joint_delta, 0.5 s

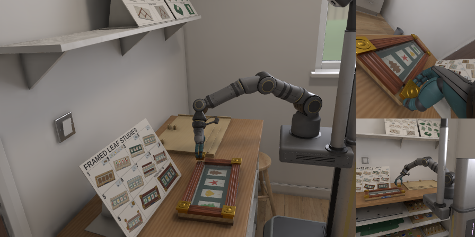R joints -30 53 -8 59 48 61 -90, 515 337 74, 0 0 -100, -8 100 0, 39, tips 13 13 104, 17 64 105, 3 65 105. Torso joints 557. Base. Camera 192 1463 702, 33 -87 -36, -94 -32 -7

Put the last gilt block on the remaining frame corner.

R500503505513503486490485t501521495i500486497m500492498 B500500500
